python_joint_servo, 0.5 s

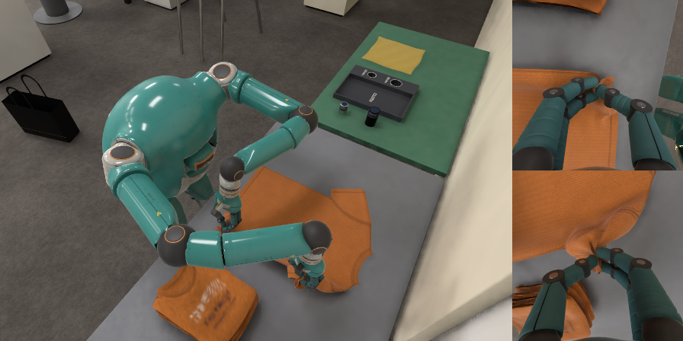R joints 116 51 -78 66 98 -92 52, 632 -167 107, 0 1 -100, 98 -19 0, 0, tips 0 -6 143, 12 6 144, -12 7 145. L joints 113 26 -73 112 -96 77 -69, 336 -133 54, -1 -26 -97, -100 -1 1, 0, tips 0 5 142, 12 -7 145, -12 -5 144. Torso joints 384. Base. Camera 710 -526 1000, -34 53 -78, 84 54 0
right.servo_j([2.027, 0.885, -1.354, 1.150, 1.708, -1.598, 0.902])
right.gripper.move(0.000)
right.move_thumb(0.000, -0.006, 0.143)
right.move_index(0.012, 0.006, 0.144)
right.move_middle(-0.012, 0.007, 0.145)
left.servo_j([1.968, 0.458, -1.281, 1.953, -1.682, 1.349, -1.207])
left.gripper.move(0.000)
left.move_thumb(0.000, 0.005, 0.142)
left.move_index(0.012, -0.007, 0.145)
left.move_middle(-0.012, -0.005, 0.144)
torso.move(0.384)
base.move(0.000, 0.000, 0.000)

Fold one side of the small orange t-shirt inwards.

right.servo_j([2.082, 0.823, -1.364, 1.147, 1.711, -1.599, 0.914])
right.move_thumb(0.000, 0.014, 0.131)
right.move_index(0.012, -0.009, 0.137)
right.move_middle(-0.012, -0.009, 0.137)
left.servo_j([1.864, 0.610, -1.229, 2.123, -1.773, 1.225, -1.204])
left.move_thumb(0.000, -0.012, 0.132)
left.move_index(0.012, 0.010, 0.137)
left.move_middle(-0.012, 0.009, 0.137)
